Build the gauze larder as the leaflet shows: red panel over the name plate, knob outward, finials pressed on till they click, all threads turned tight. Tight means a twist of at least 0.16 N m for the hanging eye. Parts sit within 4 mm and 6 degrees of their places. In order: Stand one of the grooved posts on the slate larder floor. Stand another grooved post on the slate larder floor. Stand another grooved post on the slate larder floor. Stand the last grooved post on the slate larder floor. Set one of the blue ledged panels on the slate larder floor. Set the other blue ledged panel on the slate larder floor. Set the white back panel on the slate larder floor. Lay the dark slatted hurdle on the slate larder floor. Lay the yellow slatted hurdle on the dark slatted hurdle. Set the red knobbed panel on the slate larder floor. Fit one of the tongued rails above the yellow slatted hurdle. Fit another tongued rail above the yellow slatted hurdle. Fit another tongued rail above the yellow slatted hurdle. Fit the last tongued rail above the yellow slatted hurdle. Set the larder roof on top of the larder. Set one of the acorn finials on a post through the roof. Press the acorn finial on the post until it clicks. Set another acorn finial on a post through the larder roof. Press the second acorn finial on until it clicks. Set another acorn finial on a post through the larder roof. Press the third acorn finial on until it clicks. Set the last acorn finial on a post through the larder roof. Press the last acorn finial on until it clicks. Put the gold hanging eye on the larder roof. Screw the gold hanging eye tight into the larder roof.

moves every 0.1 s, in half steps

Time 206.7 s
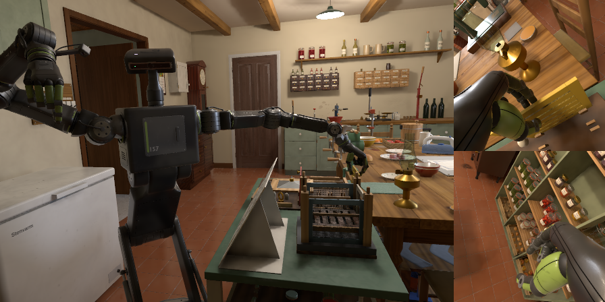C510 R399514432500600500552500414022t515521624i515572625m506543574r490540566l479539560e324494487 L645597589496600500403496526023t515472625i524435626m506435626r490460566l479461560e551532612

hold
Lt500494500i500506500m500506500
hold
Lt500494500i500506500m500506500
Lt500494500i500506500m500506500
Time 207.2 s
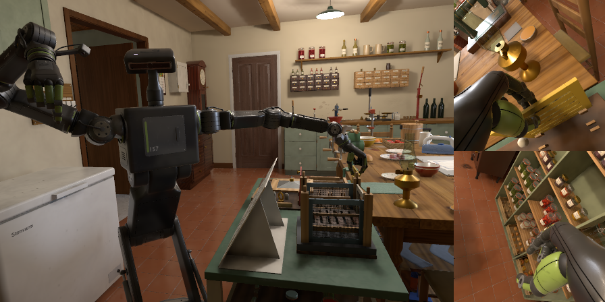C510 R399514432500600500552500414022t515521624i515572625m506543574r490540566l479539560e324494487 L645597589496600500403496526011t515466625i524440626m507440626r490460566l479461560e551532611

Lt500494500i500506500m500506500
Lt500494499i500507499m500506499
Lt500497499
Lt500494498i499503499r500500499l500500499
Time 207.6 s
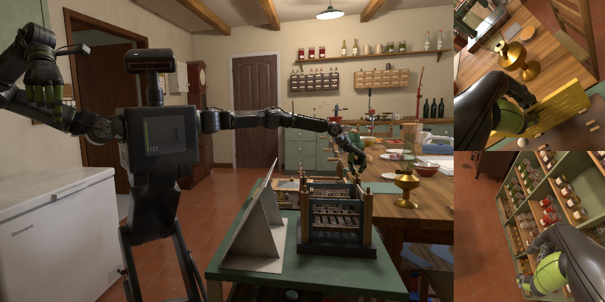C510 R399514432500600500552500414022t515521624i515572625m506543574r490540566l479539560e324494487 L645597589496600500403496526003t515463625i524445626m507445626r490460566l479461560e551532611

Lt501489496i498504498m499504498r500500497l500500497
Lt501486495i498505498m499505497l501500497
Lr500500497
L498492499i499506498m500506497r500500497l501499498
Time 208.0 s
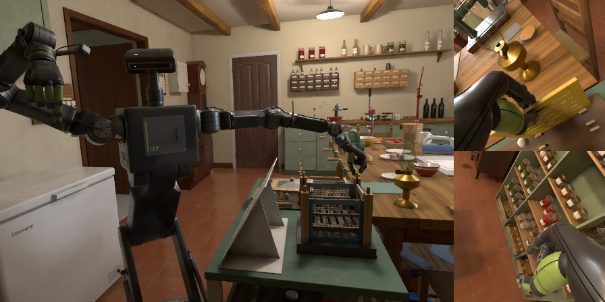C510 R399514432500600500552500414022t515521624i515572625m506543574r490540566l479539560e324494487 L645597589496600500403496526002t515462624i523445626m506445625r490460563l479461557e551532611

L498472499l501499498
L496452495500502500500r500500497l500500498
L486444484501516503500r500500497l500500498
L477444467503534506500
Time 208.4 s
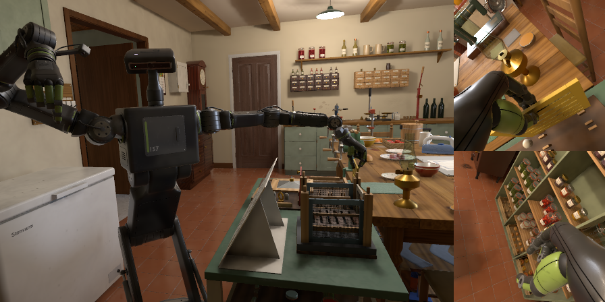C510 R399514432500600500552500414022t515521624i515572625m506543574r490540566l479539560e324494487 L643588587495600501406495533001t515462624i524445626m507445625r490460559l479460554e550532613

L465444450505552512500r500499497l500499498
L458442435507564513500
L455440426509572514500
L452440425511574513500r500499499l500499499
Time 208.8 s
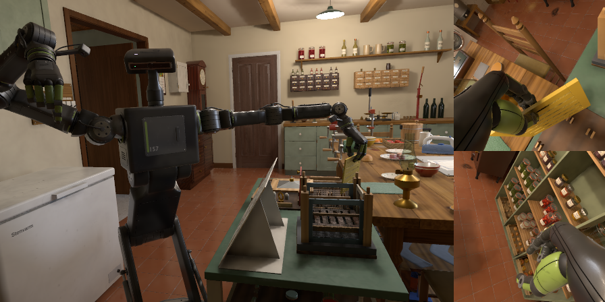C510 R399514432500600500552500414022t515521624i515572625m506543574r490540566l479539560e324494487 L636578576489599509427486567001t515462624i524445626m507445625r490459557l478459552e552529608

L450440424514574512500
L449438425515574510500
L449438425514574507500r499499499e513462432
L448440427515574506500
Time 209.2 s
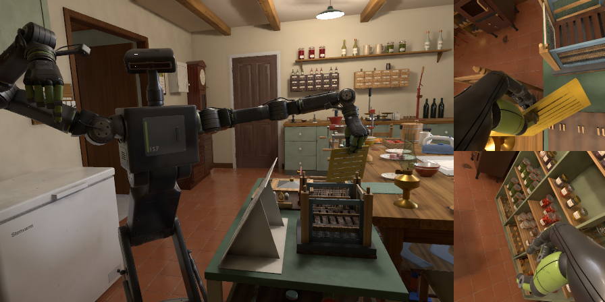C510 R399514432500600500552500414022t515521624i515572625m506543574r490540566l479539560e324494487 L626566560493597525474474593001t515462624i524445626m507445625r490458556l478458551e556523595

L445438428517574502500
L445440428518572500500
L444440430517572498500
L444440430515572497500
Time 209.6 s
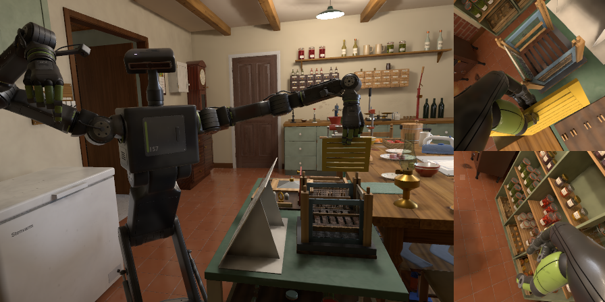C510 R399514432500600500552500414022t515521624i515572625m506543574r490540566l479539560e324494487 L615553546510592537524462589001t515462624i524445626m507445625r489458556l478458551e557517583

L445440432516572495500
L445440432515572492500e492466455
L444440434512572490500e489464465
L444442434511572488500e488464467
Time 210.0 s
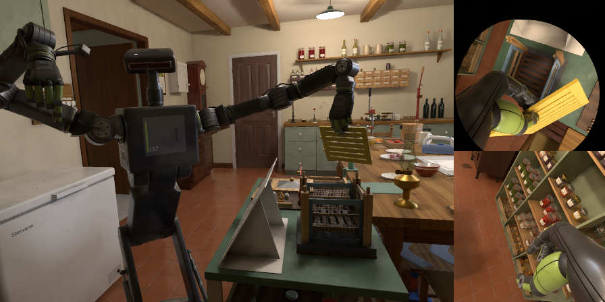C510 R399514432500600500552500414022t515521624i515572625m506543574r490540566l479539560e324494487 L604539529539586532567449555001t515462624i524445626m507445625r489458556l478458551e556510575

L445442437509572487500
L447442438507572486500
L449446439506572485500e485464476
L449458439504572484500e485466485
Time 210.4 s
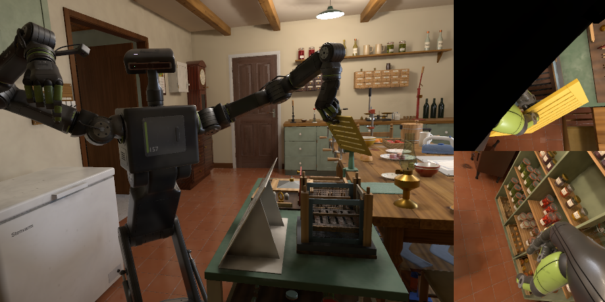C510 R399514432500600500552500414022t515521624i515572625m506543574r490540566l479539560e324494487 L594527514561579510578439511001t515462624i524445626m507445625r489458556l478458551e553503569

L452498445500568487500e496490503
L457546452499560488500
L475584471499538493500
L490602488499518497500
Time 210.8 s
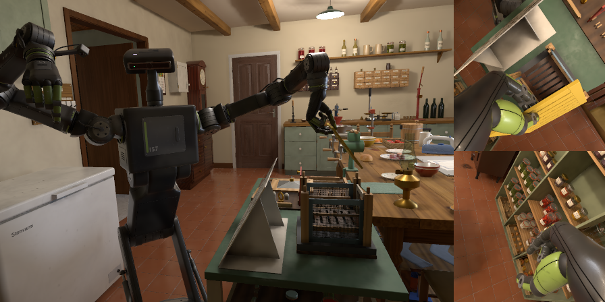C510 R398514432500600500552500414022t515521624i515572625m506543574r490540566l479539560e324494487 L586536504566574487572433484002t515462624i524445626m507445625r489458556l478458551e554505571

L500590500
L498564504
L498530504
Le499498506
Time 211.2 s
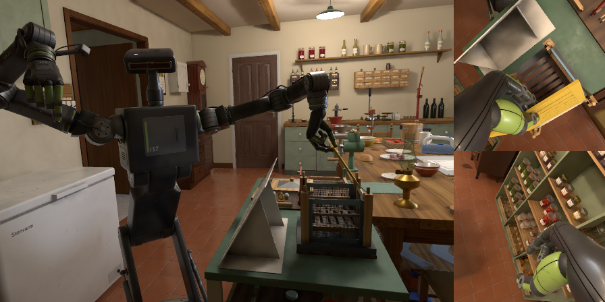C510 R399514432500600500552500414022t515521624i515572625m506543574r490540566l479539560e324494487 L587551504566574486572433482002t515462624i524446626m507445625r489458556l478458551e556511574

hold
L497496501
Lt502488496
L494504499505498498500
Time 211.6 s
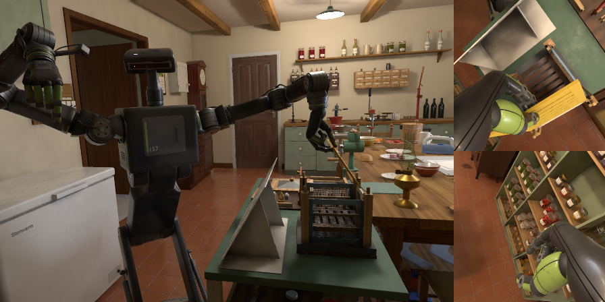C510 R399514432500600500552500414022t515521624i515572625m506543574r490540566l479539560e324494487 L586551504565574486572433482002t515462624i524446626m507446625r489458556l478458551e556510574

L489508499511498497500
L491514500509498496500
L494518499
L497522501
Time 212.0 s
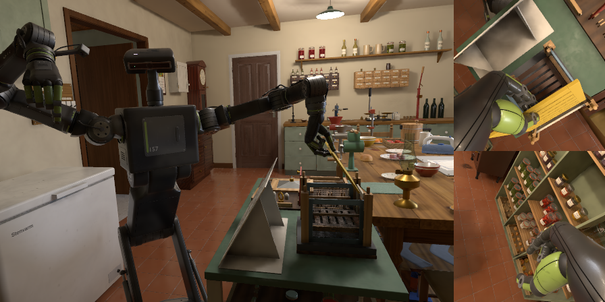C510 R399514432500600500552500414022t515521624i515572625m506543574r490540566l479539560e324494487 L585554504567573491571433480002t515462624i524446626m507446625r489458556l478458551e556511571

L498522504500500500500
L499522502
L500520500
L499512497
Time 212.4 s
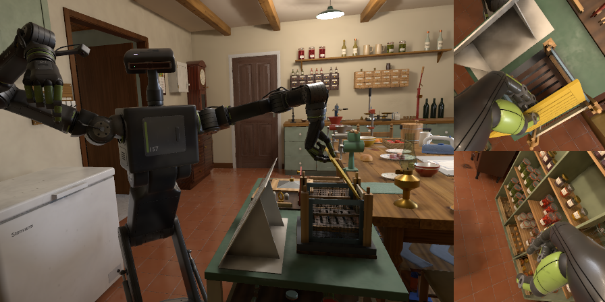C510 R399514432500600500552500414022t515521624i515572625m506543574r490540566l479539560e324494487 L585560503567574491571433480002t515462624i524446626m507446625r489458556l478458551e556513571

L497506496
L496508495
L497512501
L499510506497500501500
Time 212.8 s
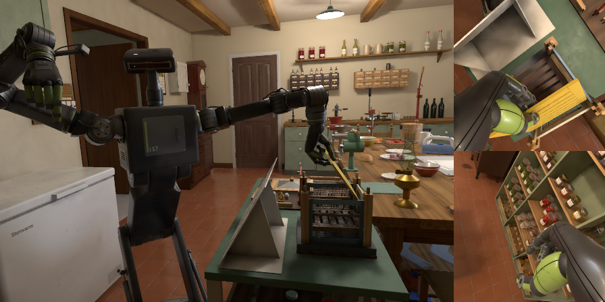C510 R399514432500600500552500414022t515521624i515572625m506543574r490540566l479539560e324494487 L585562503567574491571433480002t515462624i524446626m507446625r489458556l478458551e556514571

L500508509495500502500
L501506512492500502500
L501504514490500502500
L501500512
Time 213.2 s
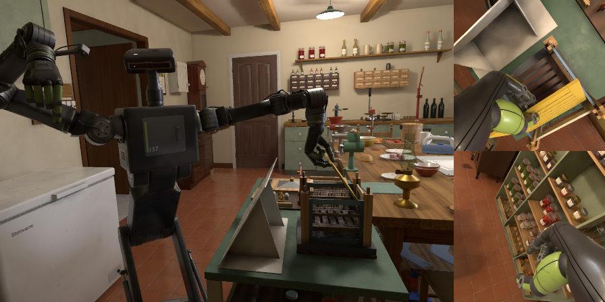C510 R399514432500600500552500414022t515521624i515572625m506543574r490540566l479539560e324494487 L585564505566574487572433484002t515462624i524446626m507446625r489458556l478458551e557516575

hold
hold
hold
hold
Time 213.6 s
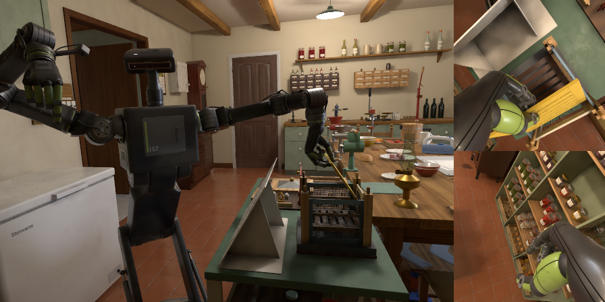C510 R399514432500600500552500414022t515521624i515572625m506543574r490540566l479539560e324494487 L585564505566574486572433484002t515462624i524446626m507446625r489458556l478458551e557516576

hold
L500500504
hold
L498498504
hold
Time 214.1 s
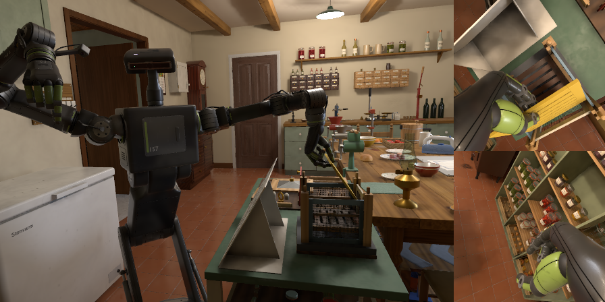C510 R399514432500600500552500414022t515521624i515572625m506543574r490540566l479539560e324494487 L585564505566574486572433484002t515462624i524446626m507446625r489458556l478458551e557516576

hold
L500514500500502500500
L501532498
L502536501503502499500
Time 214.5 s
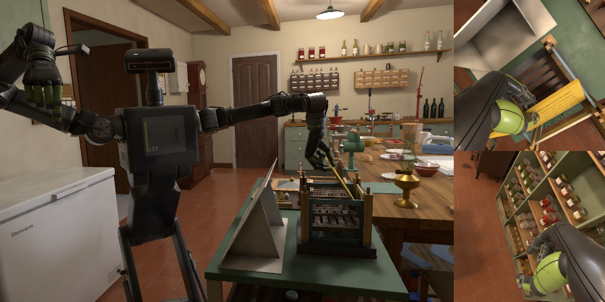C510 R399514432500600500552500414022t515521624i515572625m506543574r490540566l479539560e324494487 L586569505566574486572433483002t515462624i524446626m507446625r489458556l478458551e557517576

L499528502
L485526503e500502504
L471526507
L462530512
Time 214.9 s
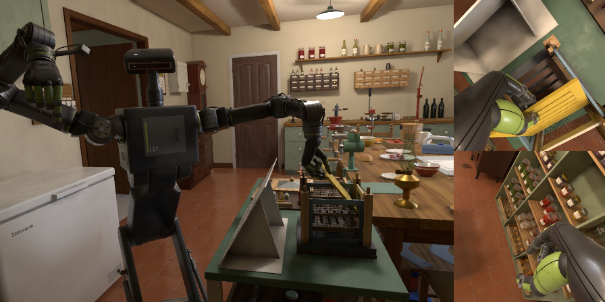C510 R399514432500600500552500414022t515521624i515572625m506543574r490540566l479539560e324494487 L582575505566574486572433482001t515462624i524445626m507446625r489458556l478458551e557518577

L462534512
L468536510
L473532508499500502500
L484518505
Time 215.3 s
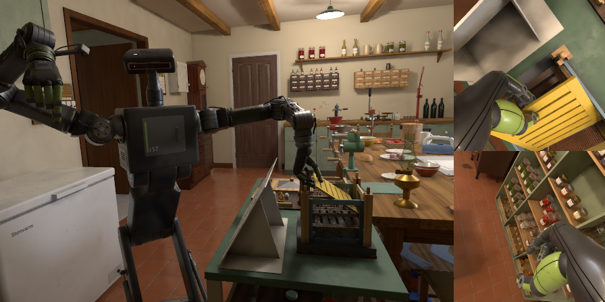C510 R399514432500600500552500414022t515521624i515572625m506543574r490540566l479539560e324494487 L575583507566574486572433482001t515461624i524445626m507445626r489458556l478458551e558521579

L494504503
hold
L499498502
L499502502t501490497m499506497
L491516504t501491498
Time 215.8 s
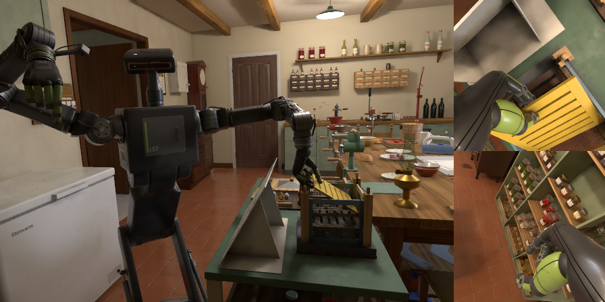C510 R399514432500600500552500414022t515521624i515572625m506543574r490540566l479539560e324494487 L575583507566574486572433482001t515461624i524445626m507445626r489458556l478458551e558522579

L485532508t501492498i499505498m499505498r500499500
L485540508501500498500t501493498
L487540507m499505498
L491538504t501494498r500500501
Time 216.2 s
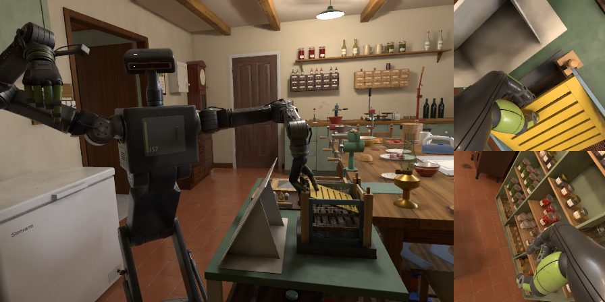C510 R399514432500600500552500414022t515521624i515572625m506543574r490540566l479539560e324494487 L572591508567573486571432482003t515462625i524443626m506444626r490457556l478458551e558524579

L493534505l501500501e500502496
L494528503i499507498m500505497r500501501e500500496
L495524502m500504497l501501501
L496524503r500501501
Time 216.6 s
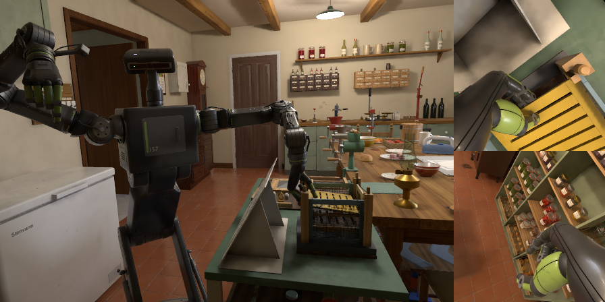C510 R399514432500600500552500414022t515521624i515572625m506543574r490540566l479539560e324494487 L571598508567573486571432482006t515464625i525441627m506444626r490458557l479459552e558525578

L496520503t500492498r500500501
L498512504
Lm500505498
hold
hold
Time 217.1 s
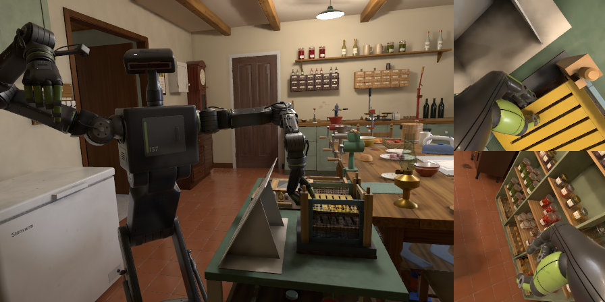C510 R398514432500600500552500414022t515521624i515572625m506543574r490540566l479539560e324494487 L571600509567573486571432482008t515465625i526440627m506444627r490458558l479459553e558526578

L504500502
L506500501
hold
L502498501501500503500
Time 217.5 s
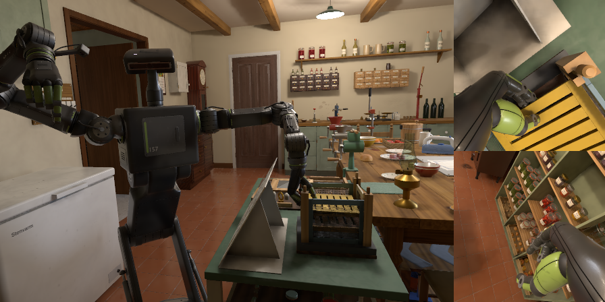C510 R398514432500600500552500414022t515521624i515572625m506543574r490540566l479539560e324494487 L571600508567573486571432482008t515465625i526440627m506444627r490458558l479459553e558526578

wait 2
L501498503t501494499i498508498m500503498
L501496503t500498499i499503499m500501499
Lt500501500i500499500m500499500
Lt500503500i500497500m500497500
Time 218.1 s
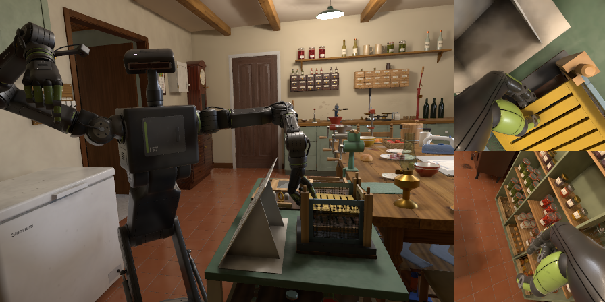C510 R399514432500600500552500414022t515521624i515572625m506543574r490540566l479539560e324494487 L571600509566574486571432482010t515465625i526439627m507442627r490458558l479459553e558526578

Lt500505500i500495500m500495500
Lt500516499i498486498m499483499r500500502l500501502
Lt500523499i498482498m499474498
L497496501t500516499m499479497r500503504l500501505
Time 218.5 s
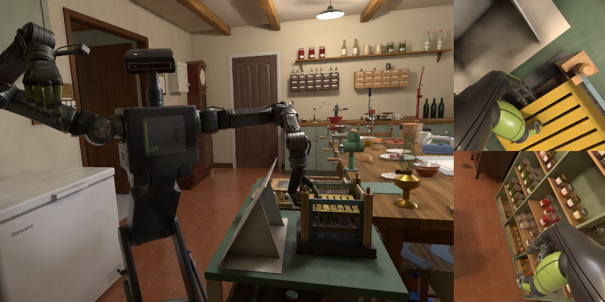C510 R399514432500600500552500414022t515521624i515572625m506543574r490540566l479539560e324494487 L572600509566574487572433482030t515475625i525429627m506431627r490458559l478460554e558526578

Li500493500m500492499r500502504
Lt500501500i500499500m500502500l501500504
L496488503t500485501i500512500m501511501r500500504
L489468503t500486500m500512500
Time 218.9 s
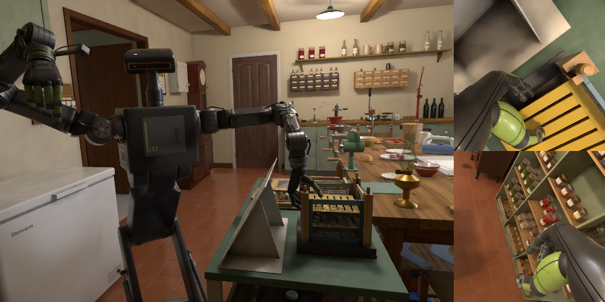C510 R399514432500600500552500414022t515521624i515572625m506543574r490540566l479539560e324494487 L571599508566574487572433482049t515485625i524421626m506420625r490460564l479461559e558526578

L488446505t500488500i500513500m500512500
L496432503m500505500
L510432503501488503500t500498500m500505500
L521442507500466509500t500499499i500503499m500502499r500499500
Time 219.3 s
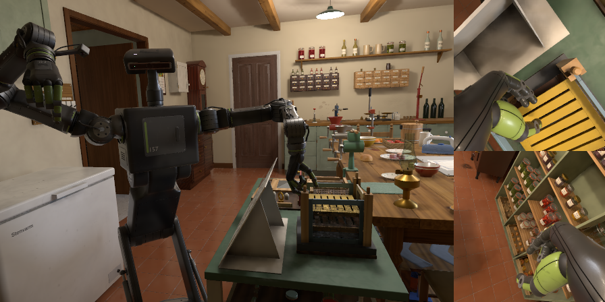C510 R398514432500600500552500414022t515521624i515572625m506543574r490540566l479539560e324494487 L571587509566574488573433484025t515473625i524434626m506431625r490460566l479461559e558523580

L530458511500448513500t500493498i499505499m500505499r500499498l500500499
L533472515501436516500t500499500i500501500m500501500r500499500l500501500e498488495
L531480519498432517500t500495499i500502499m500502499r500500499l500500499e499492497
L530482520495430518500t500503501i500497500m500500501r500500501l500500501e500498504
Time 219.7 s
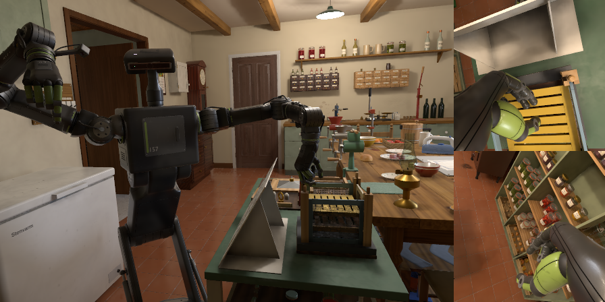C510 R399514432500600500552500414022t515521624i515572625m506543574r490540566l479539560e324494487 L577580513556582515580442518019t515469624i524437625m506435625r490459566l479461559e558521579

L531482523492430516500
L531482523490430515500
L530482525488430514500
L531482523486432513500
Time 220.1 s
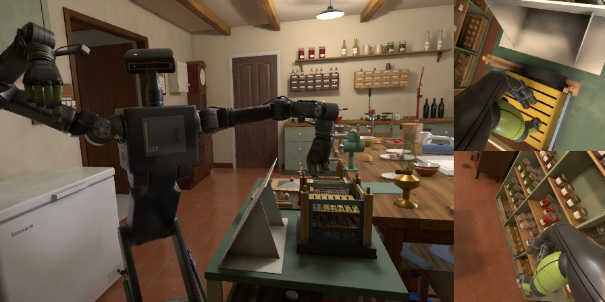C510 R399514432500600500552500414022t515521624i515572625m506543574r490540566l479539560e324494487 L583577518532589532565455561022t515472624i523435625m506435626r490460566l479461560e558522584

L532484526485432510500
L532482526485432508500
L529482527481430506500e492506553
L529482527480430503500e487504559
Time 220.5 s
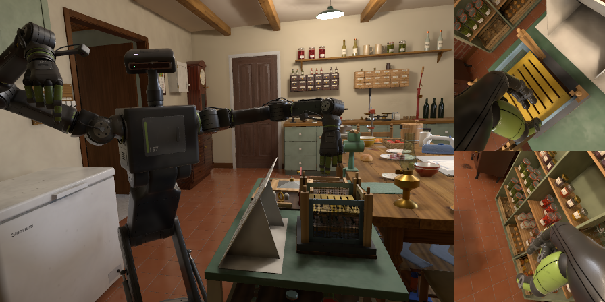C510 R399514432500600500552500414022t515521624i515572625m506543574r490540566l479539560e324494487 L589574523508595531528467590022t515472624i523435625m506435626r490460566l479461560e557524593

L528482528481430501500
L525484529482430500500
L526482527482430495500
L526482527483430493500
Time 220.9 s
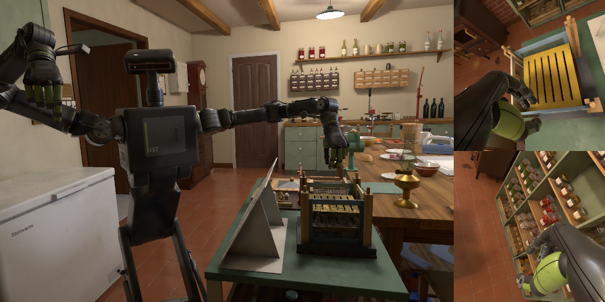C510 R399514432500600500552500414022t515521624i515572625m506543574r490540566l479539560e324494487 L594571528496598521484479597022t515472624i523435625m506435626r490460566l479461560e553527606

L524482527483434493500
L521484525484438492500
L518488521489446492500
L512490516493458492500
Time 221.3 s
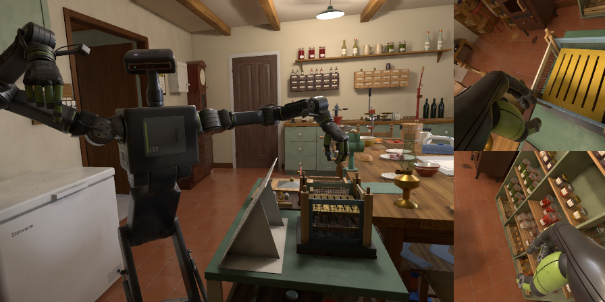C510 R399514432500600500552500414022t515521624i515572625m506543574r490540566l479539560e324494487 L600568533495600505437493577022t515472624i523435625m506435626r490460566l479461560e549531615

L507492508496474495500
hold
hold
hold
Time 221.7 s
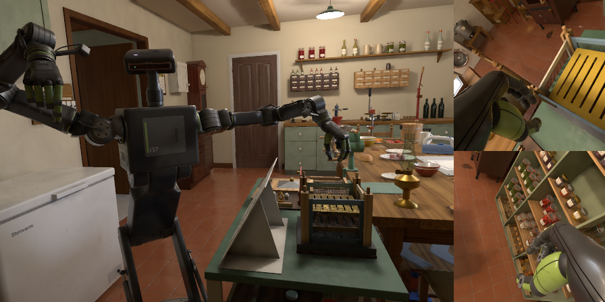C510 R399514432500600500552500414022t515521624i515572625m506543574r490540566l479539560e324494487 L601567534497600502428496570022t515472624i523435625m506435626r490460566l479461560e549532616

hold
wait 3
B500499503
B501498514
B503495529
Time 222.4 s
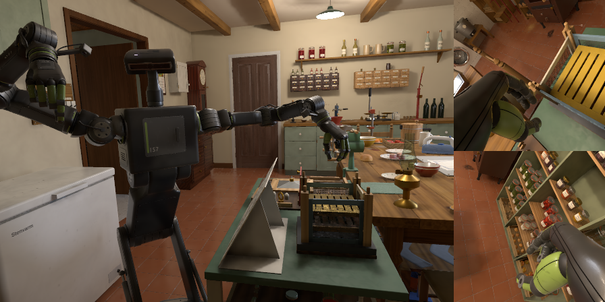C510 R402514431500600500554500416022t515521624i515572625m506543574r490540566l479539560e325494485 L601567539497600502427496568022t515472624i523435625m506435626r490460566l479461560e548532617

B505492543
B506490554
L497498496 B507489565
B507488571
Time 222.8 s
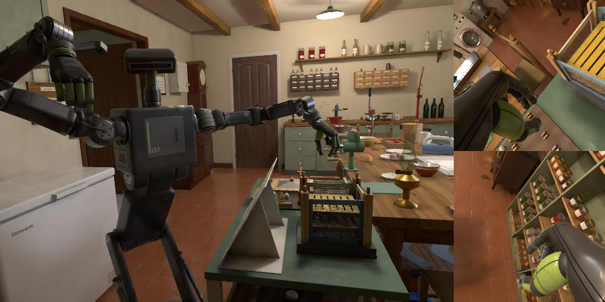C510 R421514424500600500567500426022t515521624i515572625m506543574r490540566l479539560e335494466 L600567563497600502416496554022t515472624i523435625m506435626r490460566l479461560e535532631

B508487574
B508487573
L498498499 B507488570
B506490563
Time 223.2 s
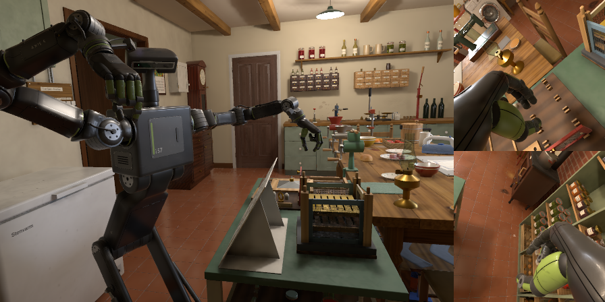C510 R444514420500600500580500440022t515521624i515572625m506543574r490540566l479539560e354494443 L593567591496600501407496538022t515472624i523435625m506435626r490460566l479461560e514532647

B506491553
B505493539
B503495526
hold
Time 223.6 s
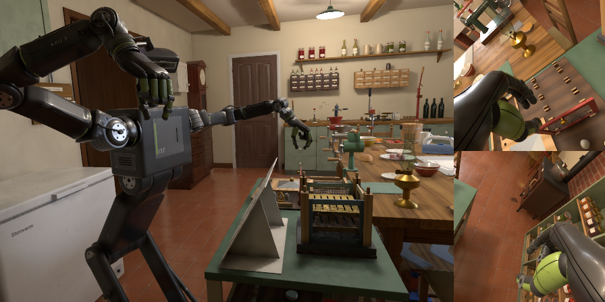C510 R460514420500600500587500451022t515521624i515572625m506543574r490540566l479539560e368494432 L586567608496600501403496526022t515472624i523435625m506435626r490460566l479461560e501532654

hold
hold
hold
hold
